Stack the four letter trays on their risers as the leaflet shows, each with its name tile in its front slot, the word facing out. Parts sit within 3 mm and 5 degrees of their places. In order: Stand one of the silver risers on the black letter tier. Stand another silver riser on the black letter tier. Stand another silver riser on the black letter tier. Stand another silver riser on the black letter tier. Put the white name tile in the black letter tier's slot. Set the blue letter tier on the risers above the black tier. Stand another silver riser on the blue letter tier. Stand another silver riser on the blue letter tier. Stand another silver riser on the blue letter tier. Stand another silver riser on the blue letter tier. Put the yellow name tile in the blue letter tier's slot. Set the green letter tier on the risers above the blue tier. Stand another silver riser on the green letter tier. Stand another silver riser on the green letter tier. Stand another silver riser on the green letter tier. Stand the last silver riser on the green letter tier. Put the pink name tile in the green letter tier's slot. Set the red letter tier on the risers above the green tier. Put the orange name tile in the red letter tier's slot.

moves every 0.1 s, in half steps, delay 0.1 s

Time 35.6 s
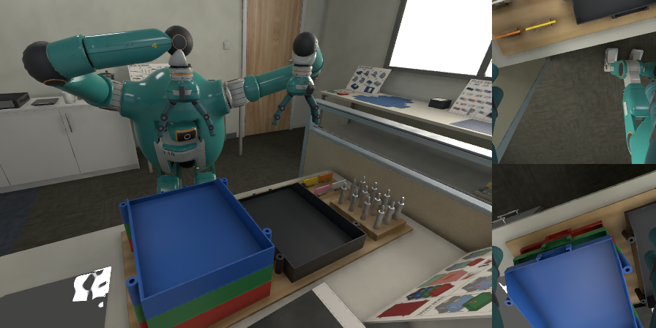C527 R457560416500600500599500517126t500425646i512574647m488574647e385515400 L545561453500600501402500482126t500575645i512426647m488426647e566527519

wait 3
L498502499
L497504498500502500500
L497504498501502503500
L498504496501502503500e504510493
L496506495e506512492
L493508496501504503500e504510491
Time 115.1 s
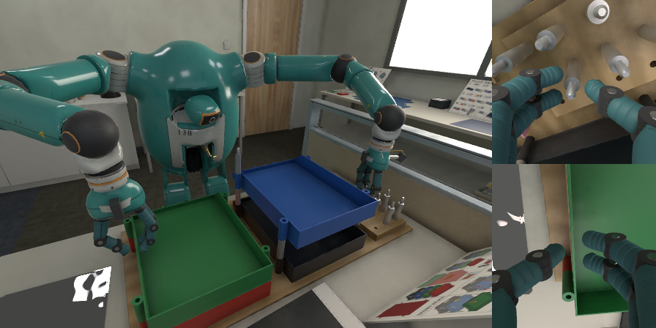C527 R444591335505600502589494546015t500483645i512515646m488516647e377528371 L596604408500600506495506400017t500517645i512483647m488483646e586521476

L500516500t500496501i500505500m500504501
L500504500t500495500i500505500m500504501
Lt500494500i500505500m500504501
Lt500499500i500501500m500506500
Lt500497499i500503499m500502499
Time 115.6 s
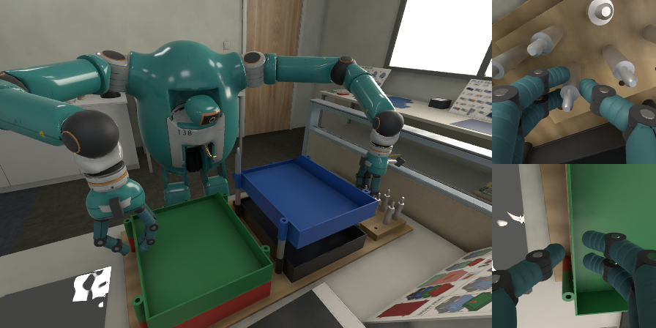C527 R444591335505600502588494546015t500483645i512515646m488516647e377528371 L596607408500600505495505400007t500512647i512488648m488488648e586523475

L500498500t500493497i500506498m500504498
L500482500t500489495i500508497m500506497
L500462500t500490496
L500442500
L500426500t500492497
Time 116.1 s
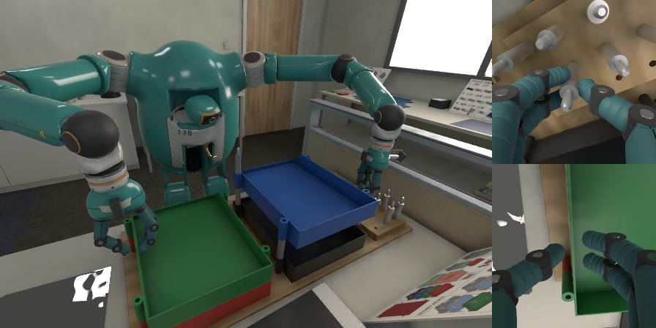C527 R444591335505600502588494546015t500483645i512515646m488516647e377528371 L596601409500600506495505400005t500511646i512489647m488489647e586521476

L500404500
L497388500
L488384492
L475394479t500491496i500509496
L457418466t500490495i500510496m500507497e490474469
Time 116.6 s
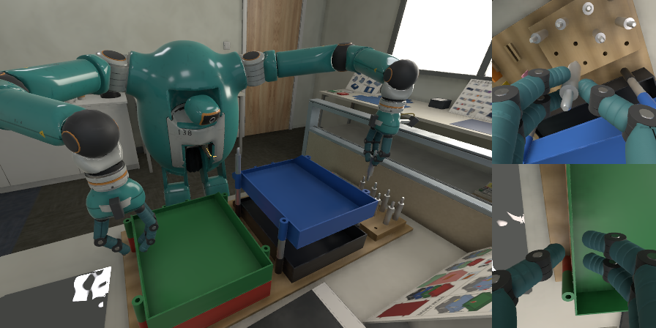C527 R444591335505600502588494546015t500483645i512515646m488516647e377528371 L594573407500600505495505400005t500511646i512489647m488489647e585512479

L441444453t500489495m500508497
L433472446i500510496
L432490445
L432496445t500492497i500508497m500504498
L433498446
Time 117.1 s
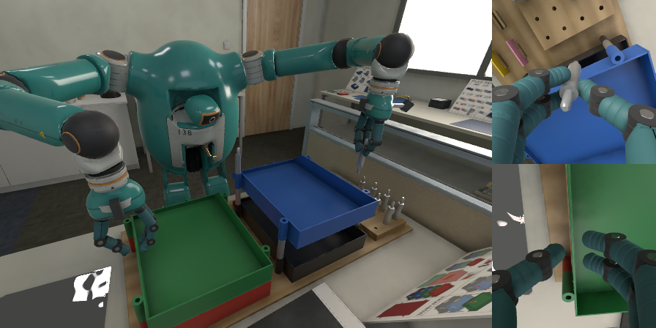C527 R444591335505600502588494546015t500483645i512515646m488516647e377528371 L577562394500600506495506400004t500511645i512489647m488490646e582508467

L430500446
L433500446
L433500446
L434500448
L433500449e462496441
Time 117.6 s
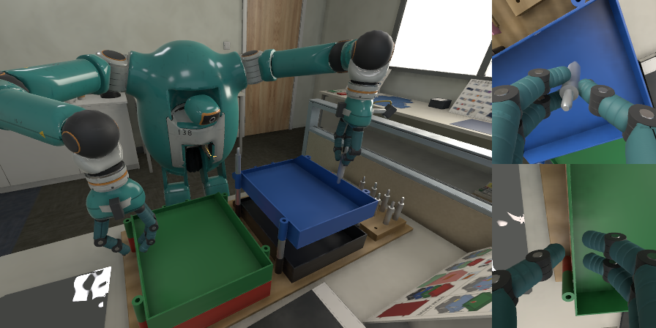C527 R444591335505600502588494546015t500483645i512515646m488516647e377527371 L558562379500600506495506400005t500511646i512489647m488489646e575510450

L432498447
L433498446
L434500448
L433500446
L433498446497500500500
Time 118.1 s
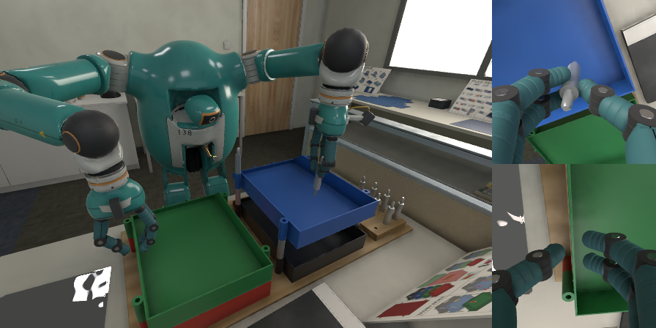C527 R444591335505600502589494546015t500483645i512515646m488516647e377528371 L540562365500600506495506400005t500511646i512489647m488489646e563510434

L434498448
L437498448
L448498458
L460500470
L479500484
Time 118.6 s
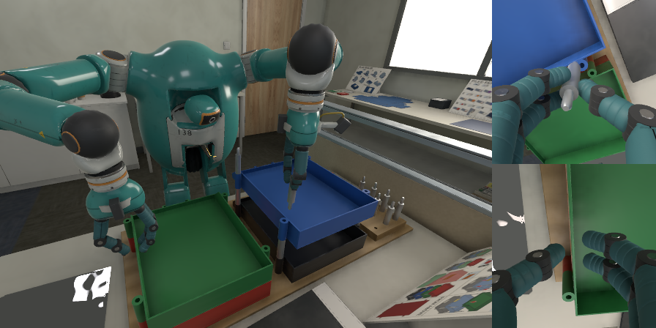C527 R444591335505600502588494546015t500483645i512515646m488516647e377528371 L523562352500600506495506400005t500511646i512489647m488489646e545510421

L493500495
hold
hold
L499518498502500496500
L497534497503500495500
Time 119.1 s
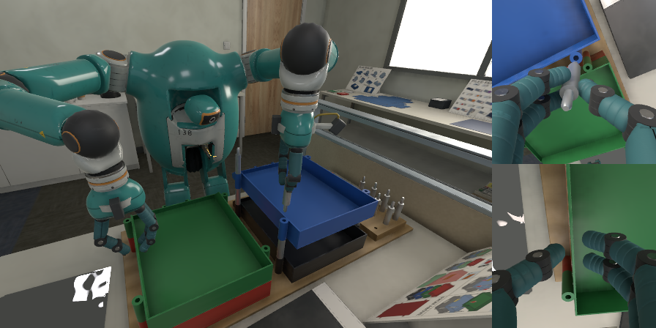C527 R444591335505600502588494546015t500483645i512515646m488516647e377528371 L521562351500600505495505400005t500511646i512489647m488489646e542510419

L497532497502500496500
L500520500
L501520502
L500524500
L500524500
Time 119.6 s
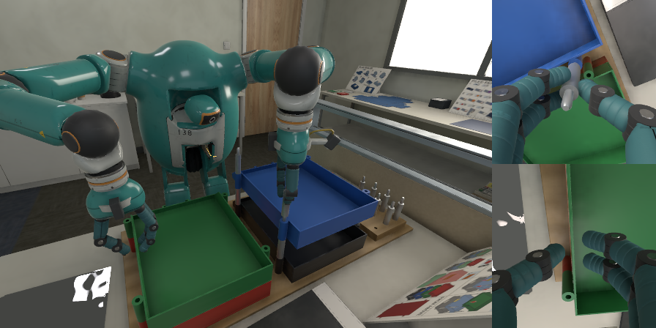C527 R444591335505600502588494546015t500483645i512515646m488516647e377527371 L521570350503600506495507400005t500511646i512489647m488489646e541514418

L500520500
L500512500
hold
Lt500491496i500509496
Lt500490495i500510495m500505498
Lt500492497i500508497m500504499
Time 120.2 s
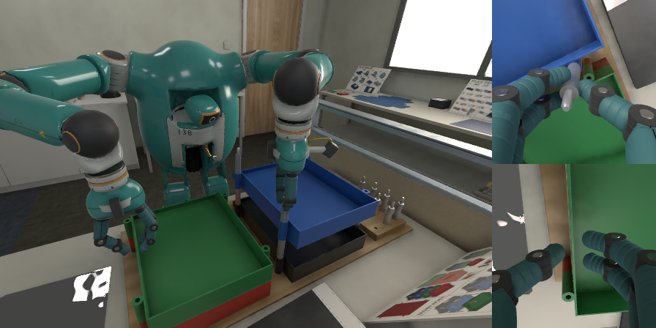C527 R444591335505600502588494546015t500483645i512515646m488516647e377528371 L521573350503600506495507400004t500511645i512489647m488489646e541516418

L500500500t500497499i500503499m500501499
Lt500501500i500499500m500499500
L500500500t500502500i500498500m500498500
Lt500504500i500497500m500497500
Lt500504500i500496500m500495500
Lt500506500i500493500m500493500
L500496500i500496500m500496501
L500492500
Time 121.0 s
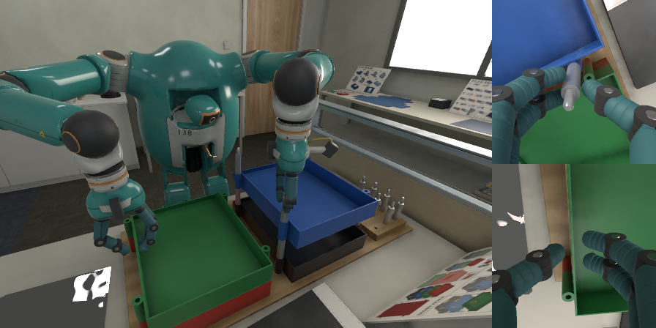C527 R444591335505600502588494546015t500483645i512515646m488516647e377528371 L521573350503600507495507400015t500517646i512484647m488484646e541516418

L500478500t500501500
L503460500
L509438505
L521428514
L555450536
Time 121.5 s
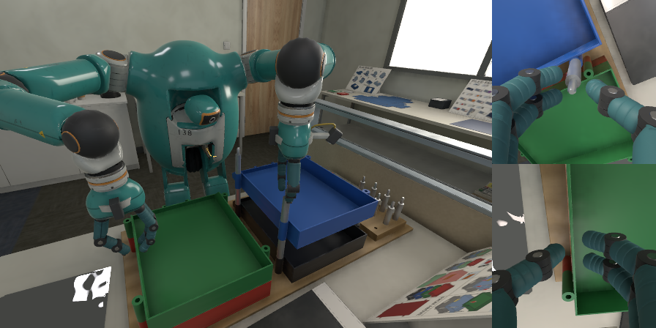C527 R444591335505600502588494546015t500483645i512515646m488516647e377528371 L522564351503600506495507400020t500520646i512482647m488482647e541511419

L589484556
L604502565501498502500
L604502565
L600500563501500502500
L604500565
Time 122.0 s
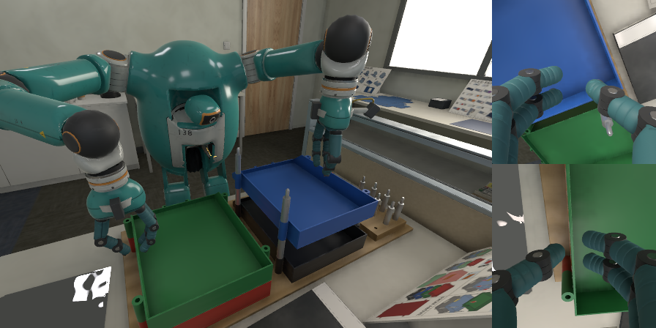C527 R445591335505600502588494546015t500483645i512515646m488516647e377528371 L544558364503600506496506400020t500520646i512482647m488482647e561508433

L604500565
L604502565501500502500
L604506562
L600512560
L593526558500500500500e528502557
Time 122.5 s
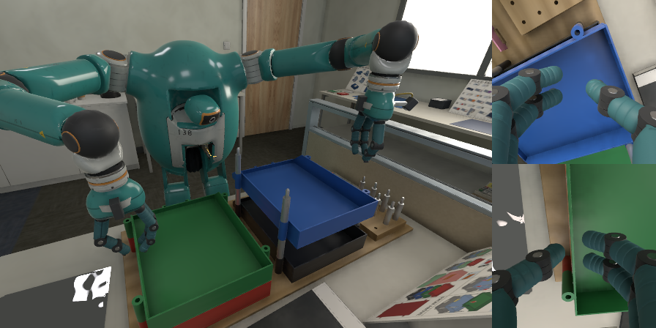C527 R444591335506600502588494546015t500483645i512515646m488516647e377528371 L573558382501600506495506400020t500520646i512482647m488482647e576508453

L588540555
L576556546
L561570538
L545578528500500500500
L534584519
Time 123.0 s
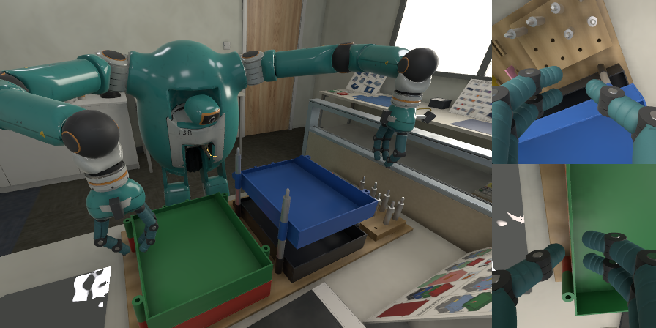C527 R444591335505600502588494546015t500483645i512515646m488516647e377528371 L596571395501600506495506400020t500520646i512482647m488482647e582512466

L521586514
L512582508
L505568503
L501548502
L500526500
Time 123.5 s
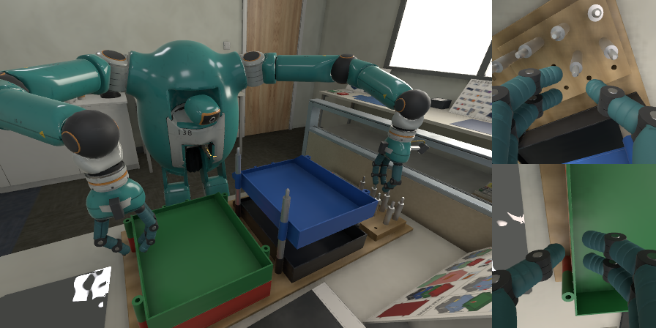C527 R444591335505600502588494546015t500483645i512515646m488516647e377528371 L601593399500600506495506400020t500520646i512482647m488482647e584521467

hold
hold
hold
L500512500
L500524500498500501500
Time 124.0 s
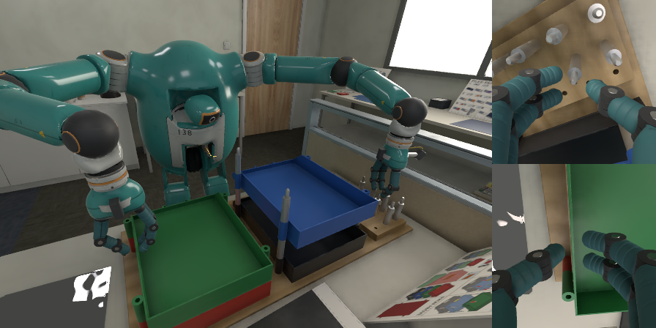C527 R444591335505600502588494546015t500483645i512515646m488516647e377527371 L601596399501600506496506400020t500520646i512482647m488482647e583522467

L499536498
L499538498t500495500i500505500m500505500
L500536500t500494500i500506500m500506500
L500526500t500494500i500506500m500506500
L497514500t500494500i500506500m500507500
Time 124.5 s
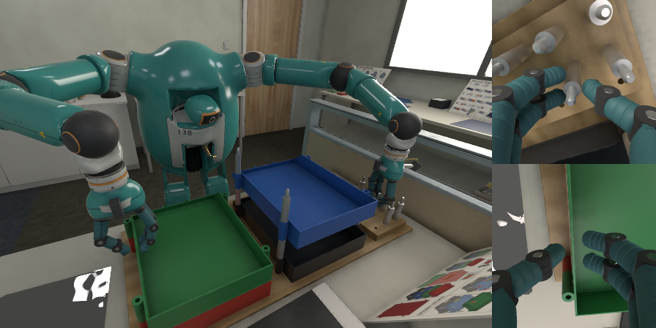C527 R444591335505600502588494546015t500483645i512515646m488516647e377528371 L601606399500600506496506400012t500515646i512486647m488486647e583527465

Lt500494500i500506500m500506500
Lt500498499i500502499m500502499
L501502502t500495497i500505497m500504497
Lt500491495i500508496m500507496
L500498500t500488494i500509496m500509496
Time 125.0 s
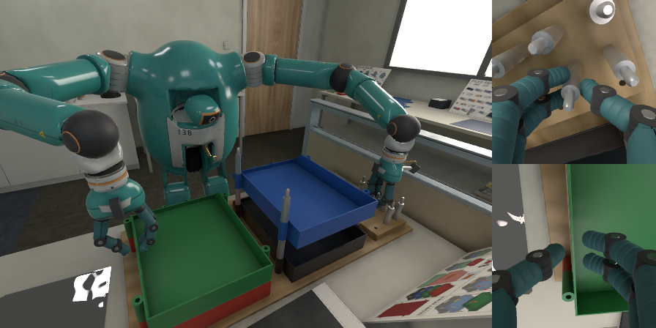C527 R444591335505600502588494546015t500483645i512515646m488516647e377527371 L601607399500600505496506400006t500512646i512489647m488490647e583527465

L500480500t500489495m500507497
L500460500
L500440500t500490496
L500422500
L500400500e501452507
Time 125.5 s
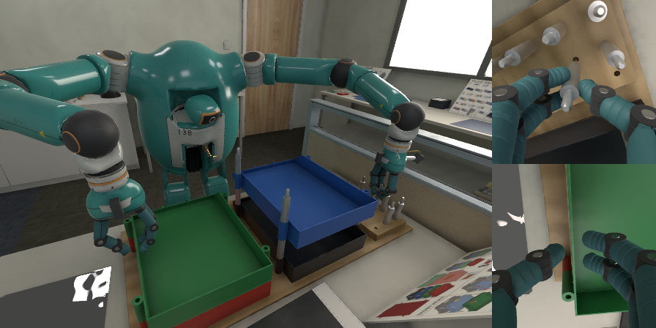C527 R444591335505600502588494546015t500483645i512515646m488516647e377527371 L601597399500600505496505400004t500511645i512489647m488491646e584524467

L498384501e499448506
L485384510501498502500e500452516
L468396521e501456527
L448424534e503460542
L431450545e504470553
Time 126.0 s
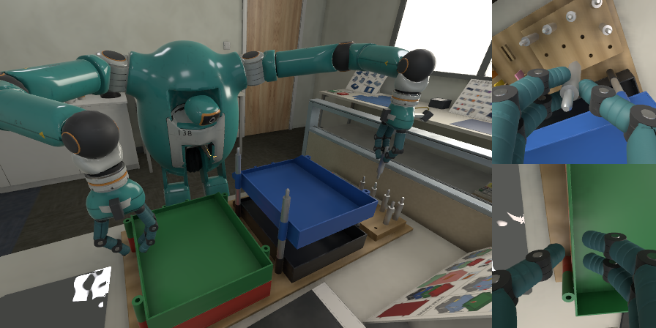C527 R444591335505600502589494546015t500483645i512515646m488516647e377528371 L596568402500600505496505400004t500511645i512489647m488491646e584511472

L425476550
L427494549
L428500548
L425502548
L424502549
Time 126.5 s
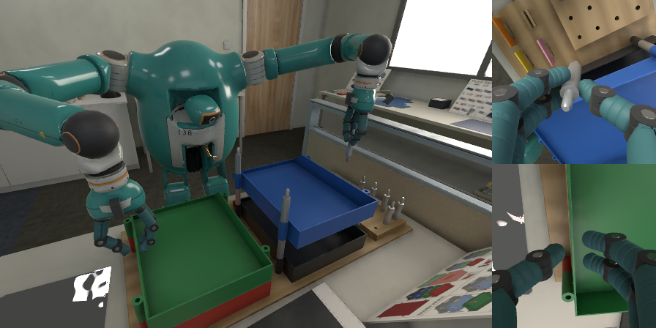C527 R444591335505600502588494546015t500483645i512515646m488516647e377528371 L576563416501600505496505400004t500511645i512489647m488491646e585505486

L427500549
L428500548501500504500
L430502547
L442500539
L456500528
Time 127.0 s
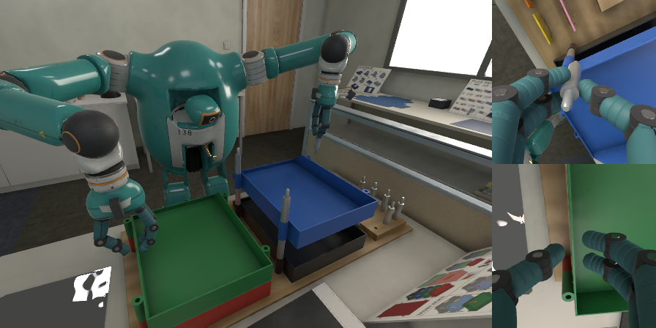C527 R444591335505600502588494546015t500483645i512515646m488516647e377528371 L557563429500600505496505400004t500511645i512489647m488491646e584502495

L476500515
hold
hold
hold
L502512496503500497500
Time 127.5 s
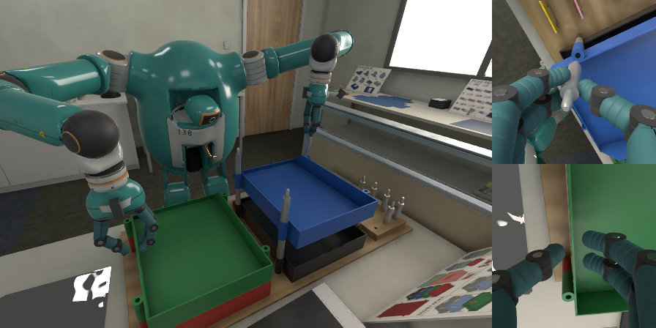C527 R444591335505600502588494546015t500483645i512515646m488516647e377528371 L552563432500600506496506400004t500511645i512489647m488491646e584502497

L505522493505500496500
L505518496
L502510499i500510496m500506498
L500512500
L500516500
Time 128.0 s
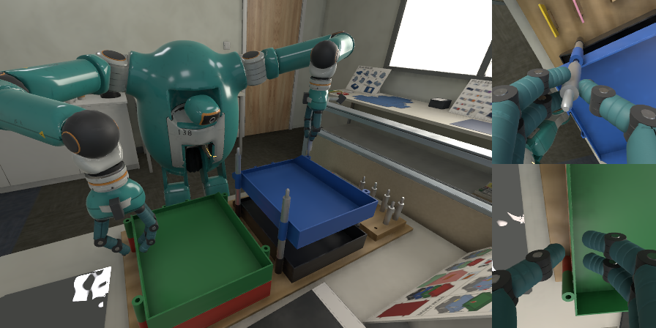C527 R444591335505600502588494546015t500483645i512515646m488516647e377528371 L553567431501600508496508400004t500511645i512489647m488491646e584503494

L500520500
L500524500
L500522500
L500518500
L500512500
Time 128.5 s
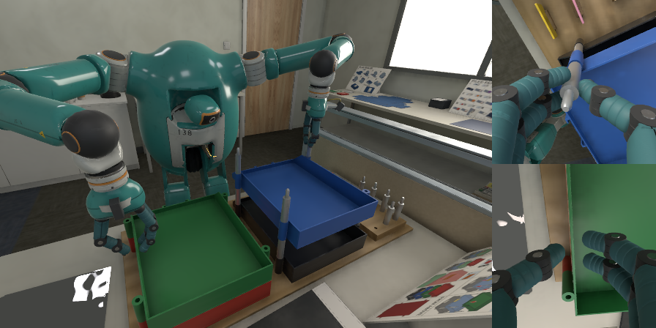C527 R444591335505600502588494546015t500483645i512515646m488516647e377528371 L553572431501600508496508400004t500511645i512489647m488491646e585505494

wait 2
L501504502t500495498i500505498m500503499
L501502502t500501500i500501500m500500501
Lt500502500i500499500m500498500
L500502500t500503500i500497500m500497500
Lt500503500i500496500m500496500
L500500500t500505500i500494500m500492500
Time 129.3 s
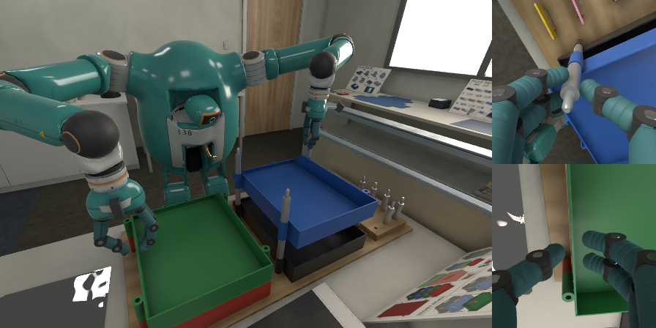C527 R444591335505600502588494546015t500483645i512515646m488516647e377528371 L553573431501600508496508400009t500514645i512487647m488489646e585505493

L500496500
L500492500i500497500
L500478500m500498500
L500458500
L505432496e493480501
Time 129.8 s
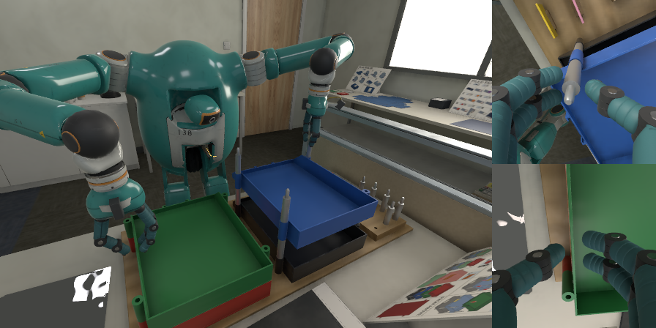C527 R444591335505600502588494546015t500483645i512515646m488516647e377528371 L553569431501600508496508400020t500519645i512482647m488482647e585504494

L514416489e493476498
L545442463
L581478437
L598498424
L599500422499502498500
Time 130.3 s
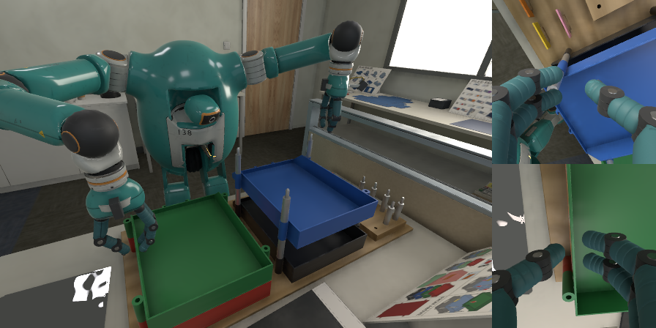C527 R444591335505600502588494546015t500483645i512515646m488516647e377528371 L566555421501600508496508400020t500519645i512482647m488482647e584502490

L598500423
L600502424
L598506424
L595512426
L585532434497500497500e480518421
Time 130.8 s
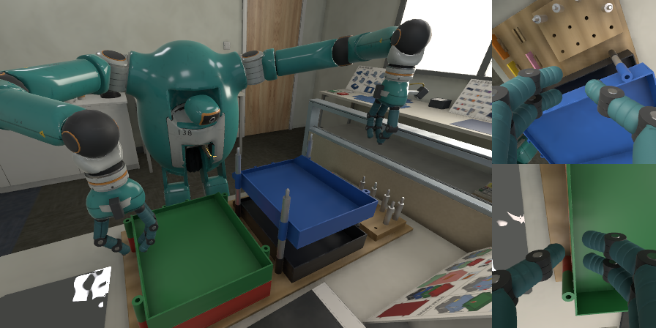C527 R444591335505600502589494546015t500483645i512515646m488516647e377528371 L592556400499600507495507400020t500519645i512482647m488482647e583507472

L571554445
L551572461
L531586478
L515588490
L505586496
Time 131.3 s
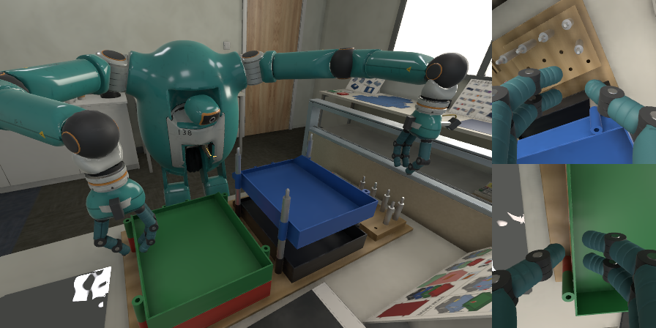C527 R444591335505600502588494546015t500483645i512515646m488516647e377528371 L606574389500600507496507400020t500519645i512482647m488482647e578515455

L499586498
L499584498
L502566499
L500548500
L500526500
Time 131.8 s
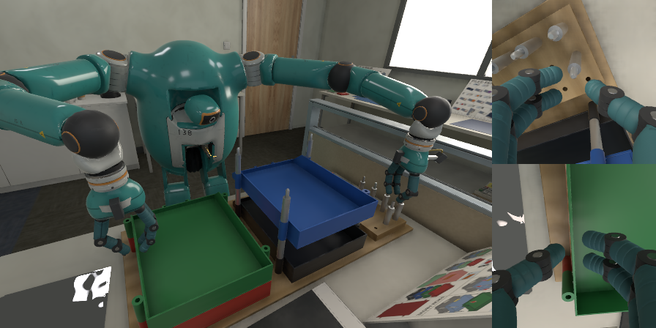C527 R444591335505600502588494546015t500483645i512515646m488516647e377527371 L606595388500600507496507400020t500519645i512482647m488482647e578525454

L501508502
hold
hold
L500510500
L500522500498500501500
L500534500
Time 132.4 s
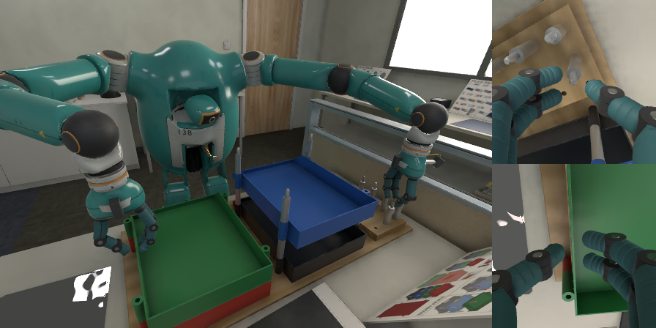C527 R444591335505600502588494546015t500483645i512515646m488516647e377527371 L606598389500600506496506400020t500519645i512482647m488482647e578527454

L498538501t500497500i500504500m500504500
L499534498500502500500t500496500i500505500m500505500
L500526500t500496500i500505500m500505500
L500516500t500496500i500505500m500505500
Lt500496500i500505500m500505500
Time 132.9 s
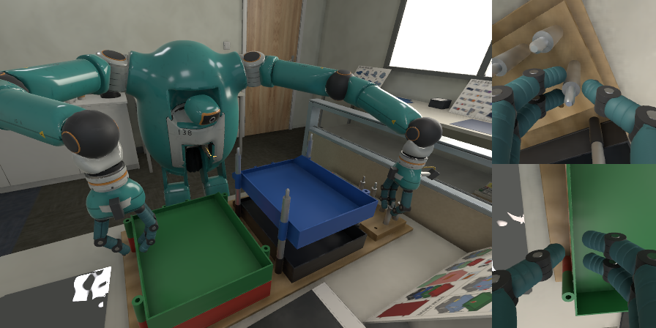C527 R444591335505600502588494546015t500483645i512515646m488516647e377528371 L606606389500600506495506400012t500515645i512486647m488486647e577532452

Lt500496500i500505500m500505500
Lt500501500i500501500m500505500
Lt500497498i500504498m500502498
L500496500t500492497i500507497m500504498
L500482500t500491497
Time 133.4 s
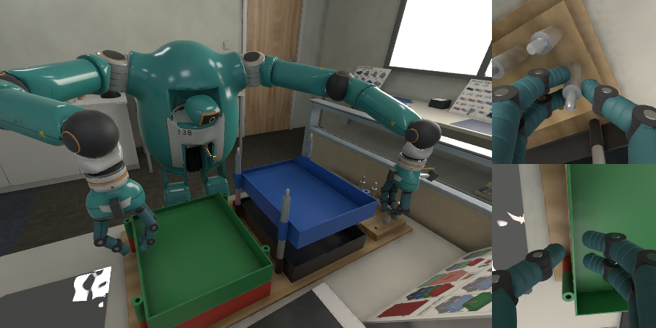C527 R444591335505600502588494546015t500483645i512515646m488516647e377527371 L606607389500600506495506400007t500514646i512489647m488490647e577532452

L500462500i500505498
L500442500i500506497m500505498
L501428502
L500406500i500507497
L497388500
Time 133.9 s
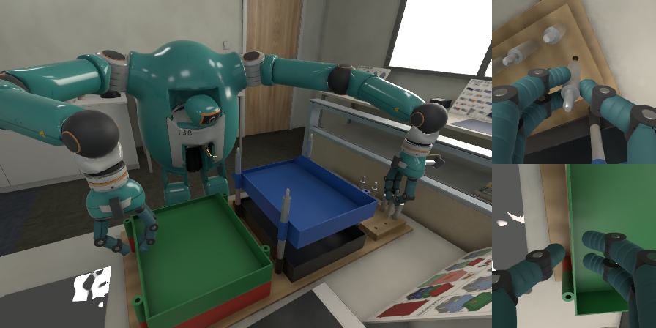C527 R444591335505600502588494546015t500483645i512515646m488516647e377527371 L606595389500600506495506400005t500512645i512489647m488490646e578526454

L485384497
L471394493
L448418483t500492496i500508497m500505498
L430444477
L419470473t500491496m500506498
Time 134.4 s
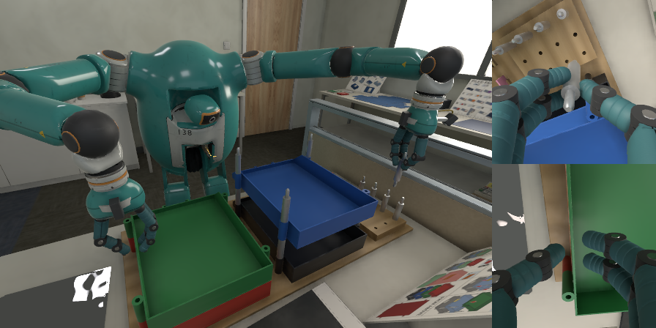C527 R444591335505600502588494546015t500483645i512515646m488516647e377527371 L599567387500600505495505400005t500512645i512489646m488490646e578513455

L422488473e490488485
L436496478
L453498484
L472502491
hold
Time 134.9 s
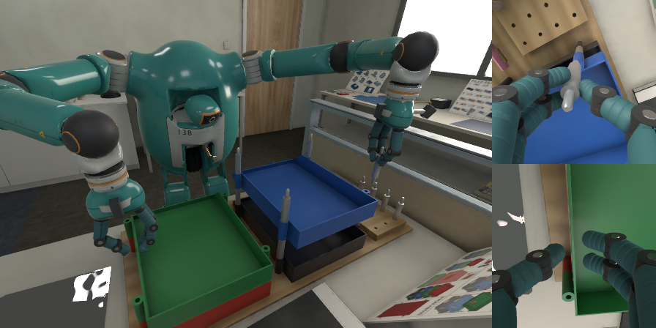C527 R444591335505600502588494546015t500483645i512515646m488516647e377527371 L581562381501600506495506400005t500512645i512489646m488491646e576511452

hold
hold
L499510498501498502500
L496522498
L496520498
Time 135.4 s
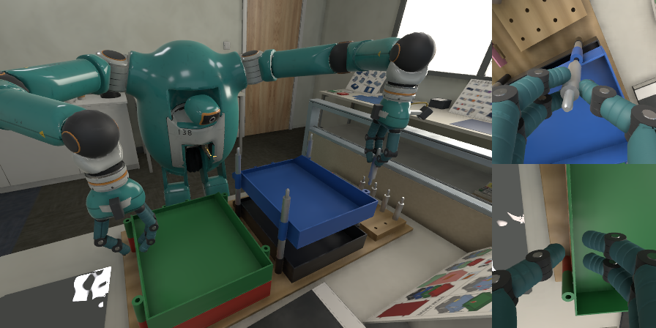C527 R444591335505600502588494546015t500483645i512515646m488516647e377527371 L580563380500600506495506400005t500512645i512489646m488491646e576511451

L497512500
L498510501
L500514500
L500520500
L500526500
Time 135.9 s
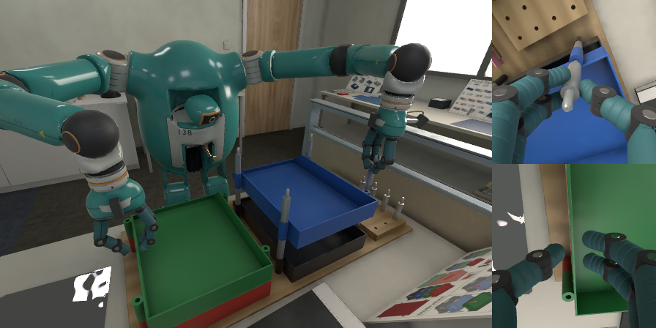C527 R444591335505600502588494546015t500483645i512515646m488516647e377527371 L579568380500600506496506400005t500512645i512489646m488491646e576513451

L500524500
L500520500
L500510500
L500504500
hold
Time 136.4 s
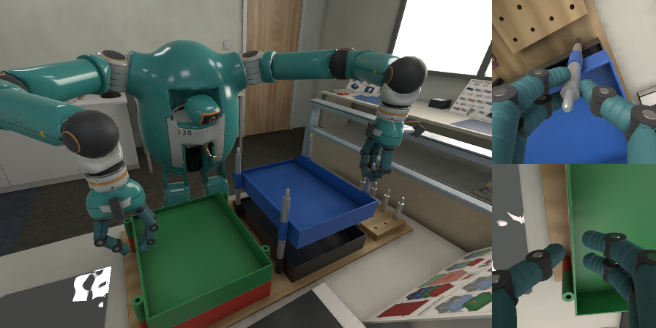C527 R444591335505600502588494546015t500483645i512515646m488516647e377527371 L579573380500600506496506400004t500512645i512489646m488491646e576515451

Li500509496m500506497
Lt500493497i500507497m500505498
L501500502t500498499i500502499m500501499
Lt500501500i500499500m500499500
L500498500t500502500i500498500m500498500
Lt500503500i500497500m500496500
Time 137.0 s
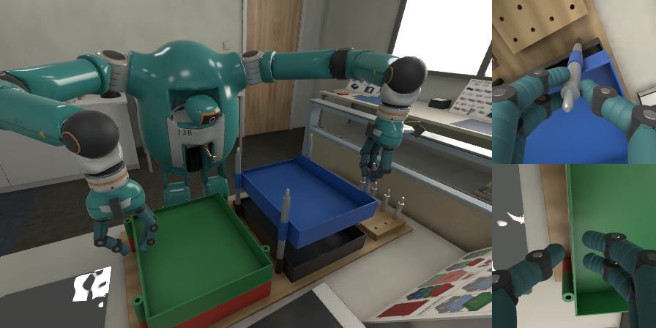C527 R444591335505600502588494546015t500483645i512515646m488516647e377528371 L579573380500600506496506400006t500513645i512488646m488490646e576515451

Lt500504500i500496500m500495500
Lt500505500i500494500m500492500
L500498500t500503500i500496500m500494500
L500494500
L500478500
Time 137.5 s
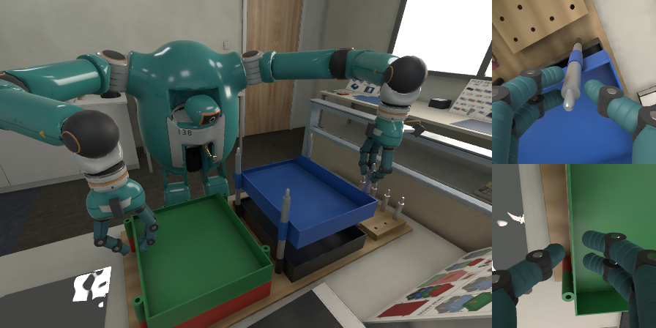C527 R444591335505600502588494546015t500483645i512515646m488516647e377527371 L579573380500600507496506400018t500518645i512482646m488483646e576515451

L501458502t500499501i500502500m500502501
L499430506500498500500t500498500m500501500
L495416517501494502500t500499500m500502500
L485440558501488502500t500497499i500502499m500502499
L477480601503484500500t500494498i500505499m500505499
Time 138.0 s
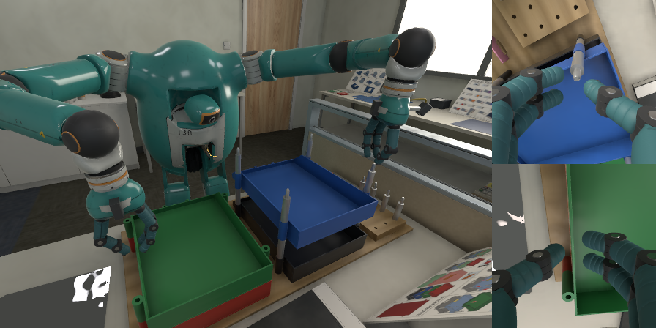C527 R444591335505600502588494546015t500483645i512515646m488516647e377527371 L579558382499600507498506400017t500517645i512484646m488483646e576509452

L475498621501484502500t500499500i500501500m500501500
L471500624501484502500t500502501i500499501
L469504620501482502500m500498501e516478618
L469508620503482503500e503474618
L472518618503480503500
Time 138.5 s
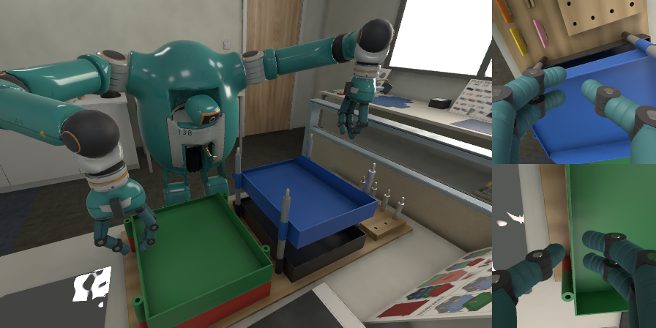C527 R444591335506600502588494546015t500483645i512515646m488516647e377528371 L572555412499600506513507401014t500516645i512485647m488485646e584504482

L474530611503480503500
L476548597503480503500
L480564580501482502500
L484576562501484502500
L488582546501488502500
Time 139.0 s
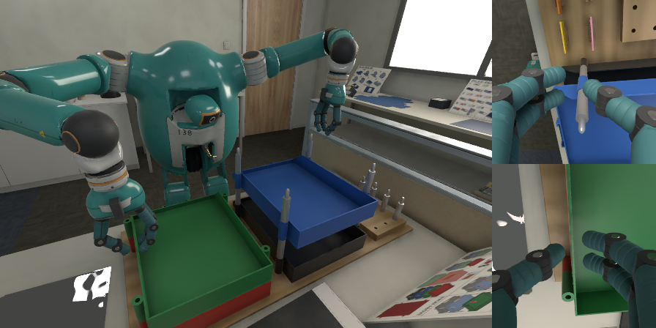C527 R444591335506600502588494546015t500483645i512515646m488516647e377528371 L566566441497600507530508405015t500517645i512484647m488484647e581499510

L493588529501490502500
L495590517501490502500
L496586508500492500500
L498586504500492500500
L501586502500492500500
